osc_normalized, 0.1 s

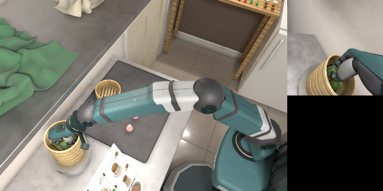R 687 365 206, 3 1 -100, 87 49 3, 4, tips 15 33 125, 16 59 126, 7 45 63. Base. Camera 300 545 1016, 24 -54 -81, -87 -49 7

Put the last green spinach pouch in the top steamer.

[0.000, 0.000, 0.000, 0.000, 0.000, 0.000, 0.82, 0.000, -0.016, 0.000, -0.006, 0.016, 0.000, 0.000, 0.000, 0.000, 0.000, 0.000, 0.000]
